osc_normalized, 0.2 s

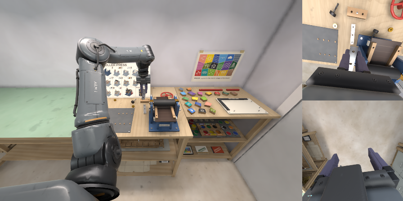R 420 -330 260, 0 0 -100, 0 -100 0, 94. L 199 748 203, 0 1 -100, 99 -14 0, 21. Base. Head 83 36. Camera 171 87 603, 10 80 -59, 99 -12 0

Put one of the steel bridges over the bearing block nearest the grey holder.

[0.000, 0.000, 0.000, 0.000, 0.000, 0.000, -1.00, 0.136, -0.179, 0.122, -0.006, 0.001, 0.028, 0.99, 0.000, 0.000, 0.000, 0.000, 0.000]
